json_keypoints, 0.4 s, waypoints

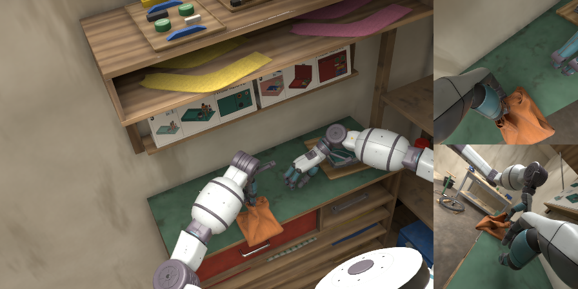R 797 -234 920, 9 37 -93, 5 93 37, 22, tips 22 36 154, 30 79 155, 6 79 154. L 807 -36 924, -34 2 -94, -94 5 34, 0, tips 21 -51 152, 25 -72 155, 6 -65 153. Base. Camera -164 394 2185, 71 -24 -66, -43 -89 -14
{"right": {"points": [786.8, -278.2, 1031.5, 796.0, -253.6, 912.5, 798.0, -214.4, 928.3], "thumb": [21.8, 36.4, 153.6], "index": [29.8, 79.0, 154.5], "middle": [5.5, 79.3, 154.3]}, "left": {"points": [847.3, -37.6, 1037.2, 797.2, -35.3, 927.7, 816.0, -36.3, 920.9], "thumb": [20.9, -51.5, 151.9], "index": [24.9, -72.1, 154.6], "middle": [6.0, -65.4, 152.7]}, "base": [0.0, 0.0, 0.000]}

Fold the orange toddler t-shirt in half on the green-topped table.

{"right": {"points": [786.8, -278.0, 1031.5, 796.0, -253.3, 912.5, 798.0, -214.2, 928.3], "thumb": [21.6, 36.5, 153.6], "index": [29.8, 78.9, 154.5]}, "left": {"points": [875.9, -39.6, 1022.1, 810.3, -36.0, 921.2, 827.9, -36.9, 911.7], "thumb": [25.2, -81.0, 138.3], "index": [28.5, -47.0, 143.9], "middle": [6.5, -58.4, 149.1]}, "base": [0.1, 0.0, 0.000]}
